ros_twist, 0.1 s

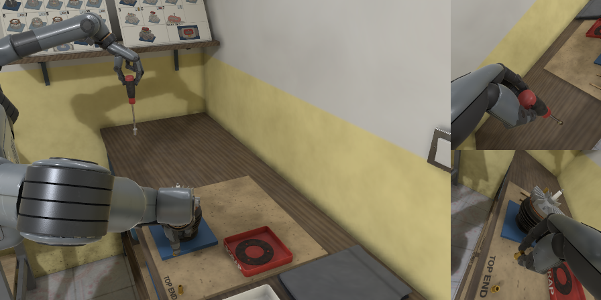R 438 -140 117, 0 1 -100, 37 93 1, 0, tips 16 37 123, 24 57 125, 6 44 64, -13 42 58. L 499 447 398, 0 0 -100, -94 34 0, 20, tips 16 -28 124, 25 -67 125, 6 -60 123, -14 -43 57. Base. Camera 223 -862 738, 40 81 -43, 89 -45 -2

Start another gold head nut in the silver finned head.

right_twist: {linear: {x: 0.068, y: 0.094, z: 0.221}, angular: {x: -0.01, y: 0.01, z: 0.22}}
right_gripper: {position: 0.000}
right_thumb: {thumb_x: 0.000, thumb_y: 0.000, thumb_z: 0.000}
right_index: {index_x: 0.000, index_y: 0.000, index_z: 0.000}
right_middle: {middle_x: 0.000, middle_y: 0.000, middle_z: 0.000}
right_ring: {ring_x: 0.000, ring_y: 0.000, ring_z: 0.000}
left_twist: {linear: {x: 0.000, y: 0.000, z: 0.000}, angular: {x: 0.00, y: 0.00, z: 0.00}}
left_gripper: {position: 0.005}
left_thumb: {thumb_x: 0.000, thumb_y: 0.000, thumb_z: 0.000}
left_index: {index_x: 0.000, index_y: 0.000, index_z: 0.000}
left_middle: {middle_x: 0.000, middle_y: 0.000, middle_z: 0.000}
left_ring: {ring_x: 0.000, ring_y: 0.000, ring_z: 0.000}
cmd_vel: {linear: {x: 0.000, y: 0.000}, angular: {z: 0.00}}
